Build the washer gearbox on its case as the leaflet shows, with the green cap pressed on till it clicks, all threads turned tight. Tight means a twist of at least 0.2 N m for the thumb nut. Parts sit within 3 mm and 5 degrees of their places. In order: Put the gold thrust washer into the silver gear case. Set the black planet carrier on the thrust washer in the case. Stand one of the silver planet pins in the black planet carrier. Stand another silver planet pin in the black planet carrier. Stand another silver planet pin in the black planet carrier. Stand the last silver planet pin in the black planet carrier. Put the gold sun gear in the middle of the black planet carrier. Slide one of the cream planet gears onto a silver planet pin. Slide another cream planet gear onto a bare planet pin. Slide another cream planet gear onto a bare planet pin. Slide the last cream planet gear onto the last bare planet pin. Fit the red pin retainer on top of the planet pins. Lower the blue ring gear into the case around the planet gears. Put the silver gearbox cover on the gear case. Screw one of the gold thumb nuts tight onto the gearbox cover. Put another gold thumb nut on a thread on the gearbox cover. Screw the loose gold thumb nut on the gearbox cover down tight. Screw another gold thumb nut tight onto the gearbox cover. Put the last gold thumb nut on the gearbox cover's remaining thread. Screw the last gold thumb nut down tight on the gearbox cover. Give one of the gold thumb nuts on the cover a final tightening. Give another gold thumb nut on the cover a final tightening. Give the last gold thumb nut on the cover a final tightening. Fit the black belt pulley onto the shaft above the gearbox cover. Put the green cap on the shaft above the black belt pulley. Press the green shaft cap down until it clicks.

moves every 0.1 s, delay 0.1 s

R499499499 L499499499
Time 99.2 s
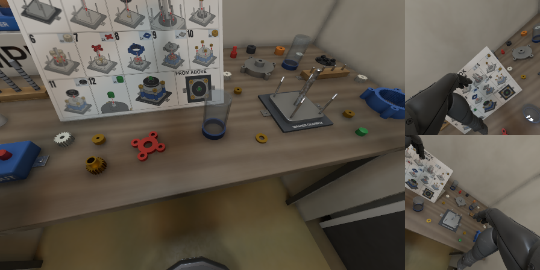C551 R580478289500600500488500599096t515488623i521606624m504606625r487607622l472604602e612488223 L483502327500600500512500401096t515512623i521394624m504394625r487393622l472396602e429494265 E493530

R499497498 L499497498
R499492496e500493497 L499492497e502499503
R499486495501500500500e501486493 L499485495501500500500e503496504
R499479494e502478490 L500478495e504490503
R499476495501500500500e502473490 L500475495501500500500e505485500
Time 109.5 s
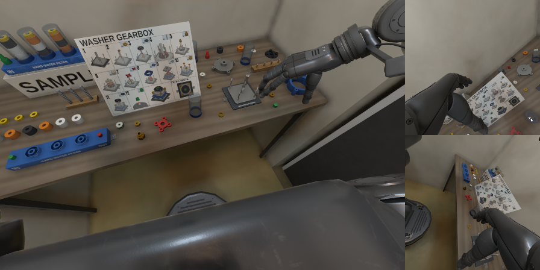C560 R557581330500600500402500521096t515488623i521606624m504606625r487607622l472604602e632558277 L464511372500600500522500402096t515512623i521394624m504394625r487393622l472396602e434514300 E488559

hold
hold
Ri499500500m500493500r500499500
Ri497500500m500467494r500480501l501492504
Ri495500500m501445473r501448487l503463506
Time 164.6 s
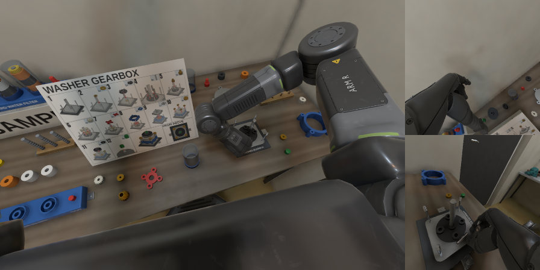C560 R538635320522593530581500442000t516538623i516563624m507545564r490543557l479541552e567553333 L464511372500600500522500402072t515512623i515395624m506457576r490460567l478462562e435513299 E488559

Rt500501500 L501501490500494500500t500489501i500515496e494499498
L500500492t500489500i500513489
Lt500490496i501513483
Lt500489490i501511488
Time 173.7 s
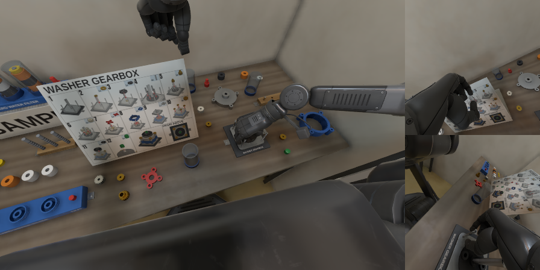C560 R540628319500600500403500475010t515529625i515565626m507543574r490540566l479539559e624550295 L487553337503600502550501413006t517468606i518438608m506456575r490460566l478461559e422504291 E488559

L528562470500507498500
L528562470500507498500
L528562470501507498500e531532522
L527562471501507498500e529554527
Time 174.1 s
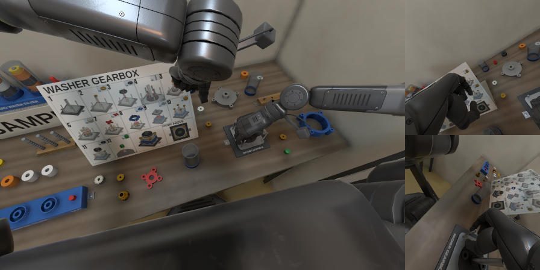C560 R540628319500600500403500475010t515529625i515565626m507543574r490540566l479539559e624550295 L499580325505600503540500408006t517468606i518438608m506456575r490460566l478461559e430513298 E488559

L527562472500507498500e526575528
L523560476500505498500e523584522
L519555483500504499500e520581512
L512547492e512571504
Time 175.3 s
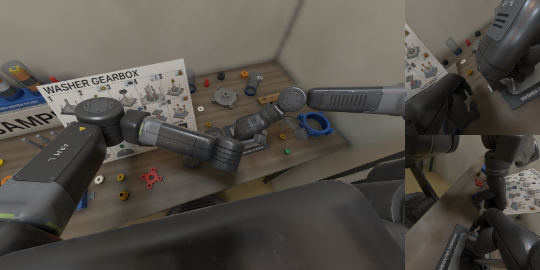C560 R539631319500600500403500475010t515529625i515565626m507543574r490540566l479539559e623550296 L514634315508600502530500405006t517468606i518438608m506456575r490460566l478461559e441580304 E488559

R499508499e500508500 L499517500e498520491
R499505500 L499512500e499515492
R499503500 L499511500e499514492
R499501500 L499507499
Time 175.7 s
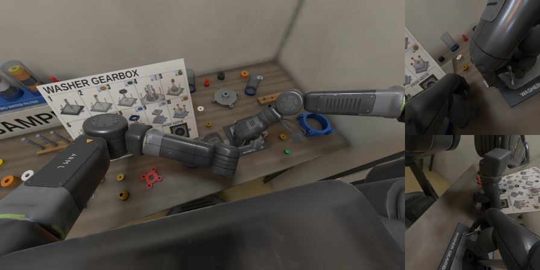C560 R539634319500600500403500475010t515529625i515565626m507543574r490540566l479539559e623552297 L514642315508600502530500405006t517468606i518438608m506456575r490460566l478461559e440589300 E488559

L500503499
hold
hold
hold
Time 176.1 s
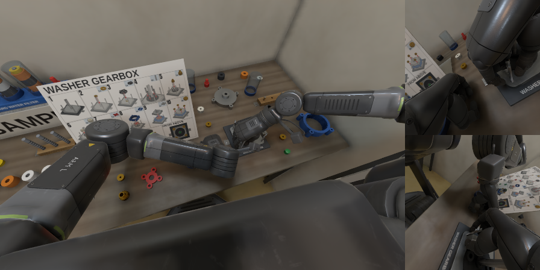C560 R539635319500600500403500475010t515529625i515565626m507543574r490540566l479539559e623552297 L515644315508600503530500405006t517468606i518438608m506456575r490460566l478461559e440591298 E488559

hold
R498500500 L499500500
R497500501500500501500 Le499506497
R496500502 L499501500
R496500503 L499500500
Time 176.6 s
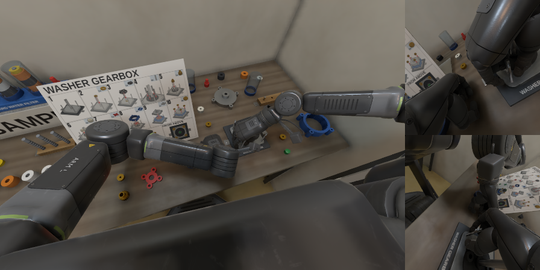C560 R538635319500600500403500475010t515529625i515565626m507543574r490540566l479539559e623552298 L515644315508600503530500405006t517468606i518438608m506456575r490460566l478461559e440592298 E488559

R495500503
R494500503
R493500503
R493500503t499500499
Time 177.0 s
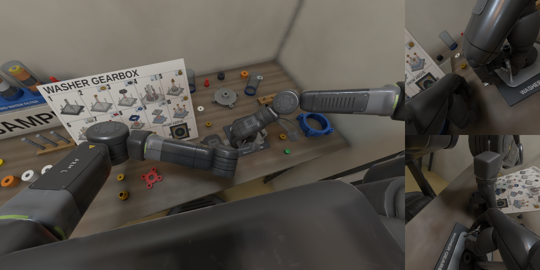C560 R537635321500600500403500475010t516529625i515565626m507543574r490540566l479539559e621553299 L515645315508600503530500405006t517468606i518438608m506456575r490460566l478461559e439593298 E488559

R493500502
R493500502
R494499502
R494499503t499501500
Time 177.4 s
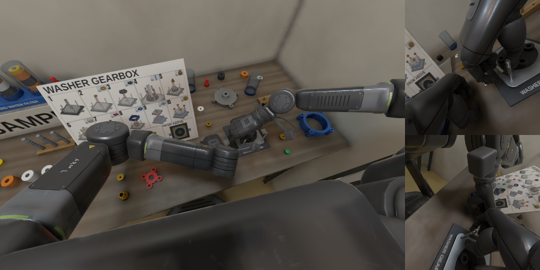C560 R535635321500600500403500475010t515529624i515565626m507543574r490540566l479539559e620553301 L515645315508600503530500405006t517468606i518438608m506456575r490460566l478461559e439593298 E488559

R494499502
R493499502t500500501
R493499501
R494500501
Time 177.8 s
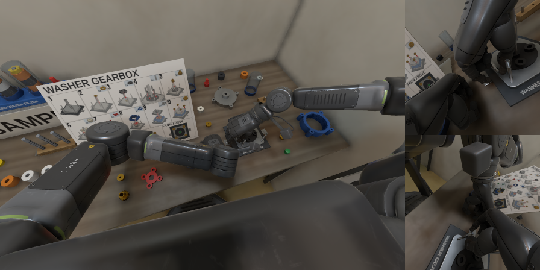C560 R533635322499600500403499475010t515529624i515565626m507543574r490540566l479539559e618553303 L515645315508600503530500405006t517468606i518438608m506456575r490460566l478461559e439593298 E488559

R496500500
hold
hold
Rt500502499
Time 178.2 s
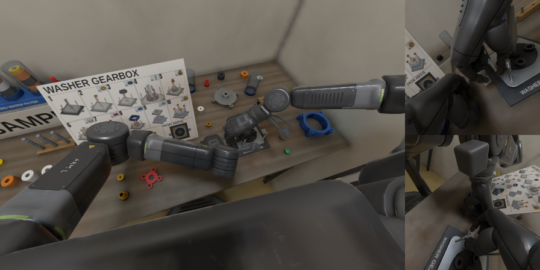C560 R531635323500600500403500475011t515528625i515565626m507543574r490540566l479539559e617553305 L515645315508600503530500405006t517468606i518438608m506456575r490460566l478461559e439593298 E488559

hold
hold
L499499500
Rt499501500
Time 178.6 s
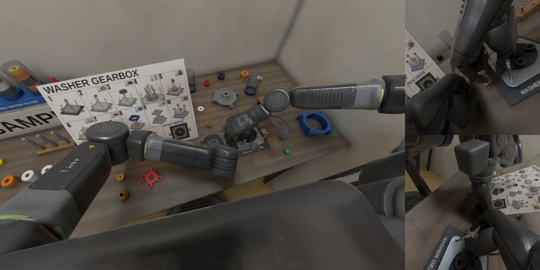C560 R531635323500600500403500475009t515530624i515565626m507543574r490540566l479539559e617553305 L515645315508600502530500405006t517468606i518438608m506456575r490460566l478461559e439593298 E488559

hold
hold
Rt500501500i500498499 L497500506e496504497
Rt501507498i502490497m500500499r500500499l500500499 L494500513e492504497
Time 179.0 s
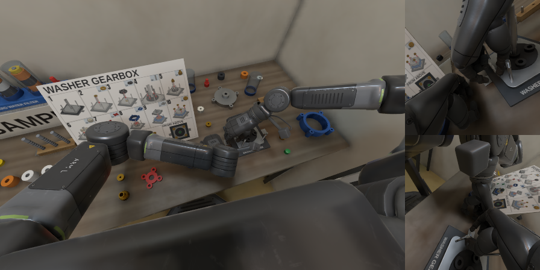C560 R531635323500600500403500475009t515530624i515565626m507543574r490540566l479539559e617553305 L515644315508600503530500405006t517468606i518438608m506456575r490460566l478461559e439593298 E488559

R497499501t502518494i504480493m500500497r500500497l500500497 L492500516
R495499502t503527489i505473488m500500497l501500497 L493499514501501500500
R494499503t503525488i504477488m500500497r500500497 L496499507
R495499502t499491503i497510504m500500503r500500503l500500503 L498499503
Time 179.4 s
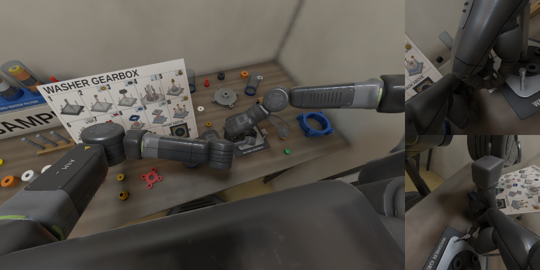C560 R530635323499600500403499475000t516541621i518550621m507543571r490540563l479539557e617553305 L512645321508600503530500405006t517468606i518438608m506456575r490460566l478461559e437593297 E488559

R496499501t500492503i498509504m500500503r500500503l500500503
Rt500491503i499511503l500500502
Ri499506501m500500501
hold
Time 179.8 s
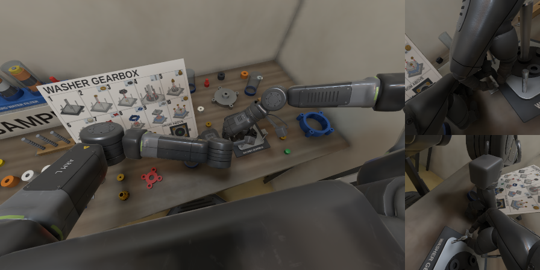C560 R529635324499600500403499475004t515533624i516560625m507543574r490540566l479539559e616553306 L512645321508600503529501404006t517468606i518438608m506456575r490460566l478461559e436593297 E488559

hold
hold
R500499499500500499500t500501500 L499489499
L499477499
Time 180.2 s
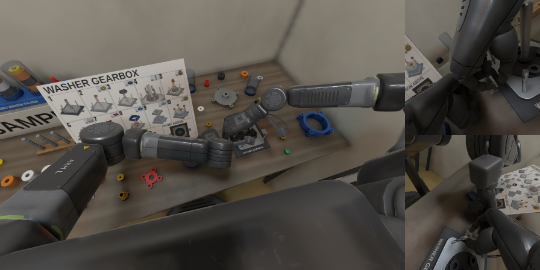C560 R529635324499600500403499475005t515532624i515562625m507543574r490540566l479539559e616553306 L512645321508600503529501404006t517468606i518438608m506456575r490460566l478461559e436593297 E488559

L498465499500499499500
R498499499 L495461500499498500500e499484509
R495500496 L485458501499496501500e493481509
R491501492 L474457502500495501500e485472511
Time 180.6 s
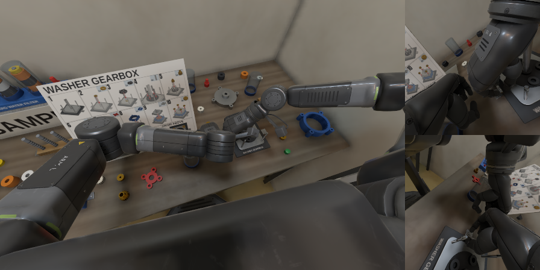C560 R530635324500600500403500475005t515533624i515562625m507543574r490540566l479539559e616553307 L512634321509600503531500405006t517468606i518438608m506456575r490460566l478461559e436589299 E488559

R491505492 L462452503500492502500e476454515
R492508494 L455446503499490502500e470433517
R496507498 L451442504498489503500e467419513
R498504500 L450442504498489503500e465413504
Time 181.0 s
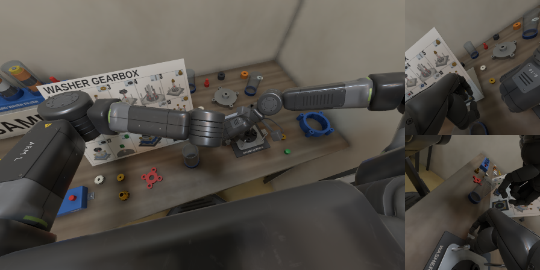C560 R527637322500600500403500475005t515533624i515562625m507543574r490540566l479539559e614553309 L499616322506600503539501408006t517468606i518438608m506456575r490460566l478461559e427573304 E488559

R498501503 L450442504498489503500e464410493
R497500505 L451442503498489503500e465410481
R496500508 L453445503498489502500e468418473
R496500509 L458451503499490502500e473428468
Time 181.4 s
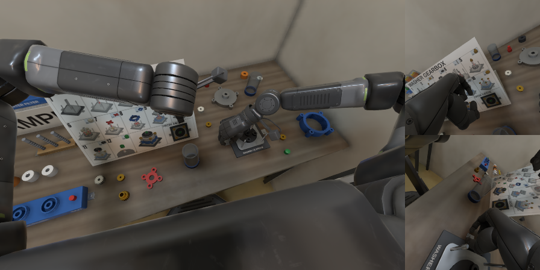C560 R526639323500600500403500475004t516533624i515562625m507543574r490540566l479539559e613554310 L478592324502600502553500415006t517468606i518438608m506456575r490460566l478461559e414541302 E488559

R496500509t498499500 L467462502499493502500e481445470
R497499509 L476471501499495501500e488460475
R500496507500503500500 L487484501e494480486
R501492504500507500500
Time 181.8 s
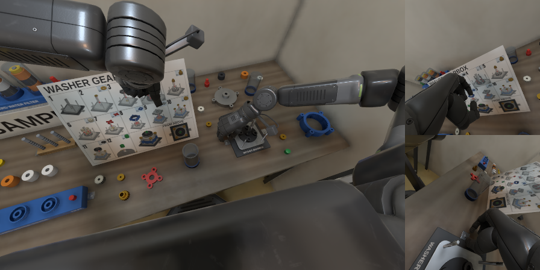C560 R525638327500600500403500475005t515533624i515562625m507543574r490540566l479539559e611554311 L467578324501600501561500421006t517468606i518438608m506456575r490460566l478461559e406518291 E488559

R501492501
Rt501500500
R500498499
hold
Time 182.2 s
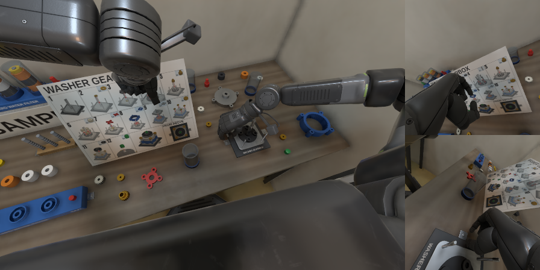C560 R526636327500600500402500481005t515533624i515562625m507543574r490540566l479539559e612553310 L466578325501600500561500421006t517468606i518438608m506456575r490460566l478461559e405516289 E488559

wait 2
R500498507500506500500
R500498515500512500500e499495501
R499499518500516500500
R497501515501515500500
